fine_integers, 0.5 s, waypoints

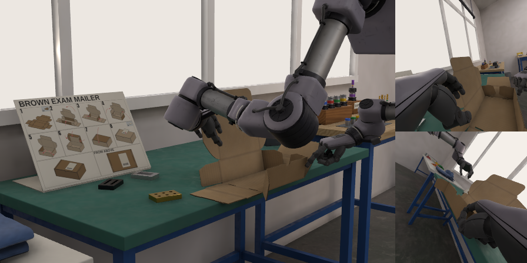R 265 -138 829, 23 29 -93, 59 72 37, 0, tips 33 78 94, 26 110 122, 5 40 64, -11 38 58, -27 36 55. L 422 211 969, -7 -66 -75, -64 60 -47, 36, tips 15 -21 124, 23 -73 125, 5 -73 125, -13 -73 122, -34 -73 109. Base. Camera -491 1353 1221, 65 -75 -16, -76 -65 0
26452,-13807,82895,10068,27960,5341,0,3272,7811,9419,2646,11029,12162,500,4027,6392,-1127,3787,5838,-2678,3592,5453,42244,21091,96878,8911,-25302,9244,3644,1527,-2122,12422,2281,-7277,12517,500,-7256,12511,-1309,-7295,12176,-3354,-7313,10923,0,0,0

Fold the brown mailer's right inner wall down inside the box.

26429,-13890,82814,10094,28008,5223,0,3236,7872,9518,2652,11059,12096,500,4034,6345,-1110,3791,5830,-2670,3595,5446,46590,22151,99056,14697,-16705,9783,4195,1523,-1813,12424,2288,-7553,12519,500,-7579,12513,-1314,-7493,12177,-3378,-7628,10924,-8,12,1
